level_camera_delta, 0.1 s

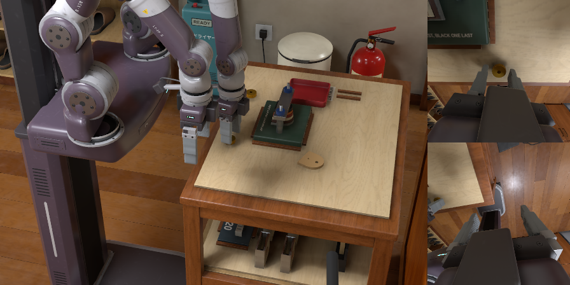R -45 968 1284, -1 100 0, -25 0 -97, 94. L 36 1122 1537, 0 100 0, -43 0 -90, 45. Base. Camera 1162, -1 60 80, 100 1 0

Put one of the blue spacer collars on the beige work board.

R500500500 L518462502500500500500 B500500500
